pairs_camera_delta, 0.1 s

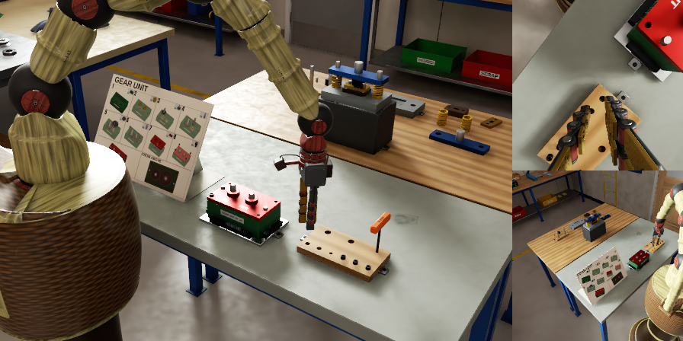R 134 123 1545, -1 87 50, -13 -50 86, 22. Base. Camera 981, 0 -87 -50

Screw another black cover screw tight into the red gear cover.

position x=+49 y=+30 z=-16 rotation rx=-0.2 ry=-21.8 rz=-13.6 | base forward=+0 left=+0 turn_left=+0.0
